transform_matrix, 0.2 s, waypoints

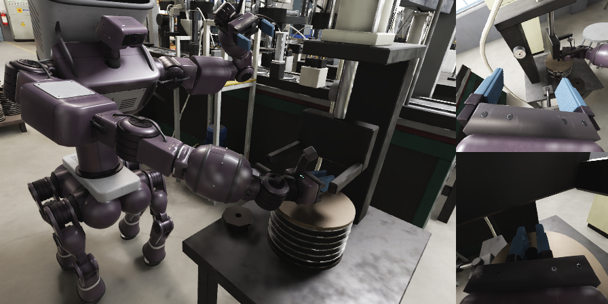R 939 233 203, 33 94 -4, 95 -33 0, 18. L 565 370 523, 94 -3 -33, -18 -88 -43, 94. Camera 1183 -416 573, -61 66 -43, 72 70 6
right matrix: 0.015 0.945 0.326 0.939 0.036 -0.326 0.945 0.233 0.999 -0.002 -0.039 0.203; gripper: 0.018
left matrix: 0.280 -0.177 0.944 0.565 -0.465 -0.885 -0.028 0.370 0.840 -0.431 -0.330 0.523; gripper: 0.094

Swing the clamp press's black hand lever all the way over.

right matrix: 0.018 0.920 0.390 0.946 0.039 -0.391 0.920 0.206 0.999 -0.001 -0.043 0.202; gripper: 0.000
left matrix: 0.280 -0.177 0.944 0.566 -0.467 -0.884 -0.027 0.367 0.839 -0.433 -0.330 0.524
